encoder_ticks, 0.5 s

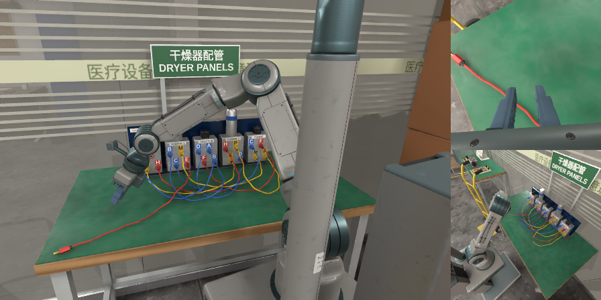R joints 9 40 62 107 -49 29 18, 500 378 94, 23 45 -86, 85 -53 -5, 23. Torso joints 434. Camera -305 373 535, 85 -38 -36, -41 -91 1
2155,2502,2752,3271,1492,2377,2258,23,434

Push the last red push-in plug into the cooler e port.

2012,2591,2788,3204,1441,2431,2159,23,434
